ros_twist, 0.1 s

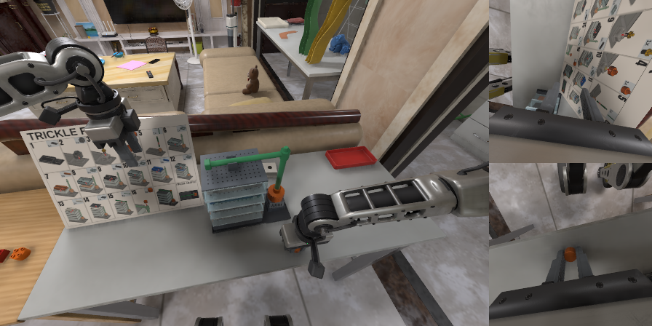R 285 -154 774, 0 0 -100, -14 99 0, 21. L 441 261 999, 0 0 -100, 99 16 0, 40. Base. Camera 119 -2 1313, 67 -2 -74, -3 -100 0

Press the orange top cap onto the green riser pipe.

right_twist: {linear: {x: -0.001, y: 0.000, z: 0.042}, angular: {x: 0.00, y: 0.00, z: 0.00}}
right_gripper: {position: 0.000}
left_twist: {linear: {x: 0.000, y: 0.000, z: 0.000}, angular: {x: 0.00, y: 0.00, z: 0.00}}
left_gripper: {position: 0.040}
cmd_vel: {linear: {x: 0.000, y: 0.000}, angular: {z: 0.00}}
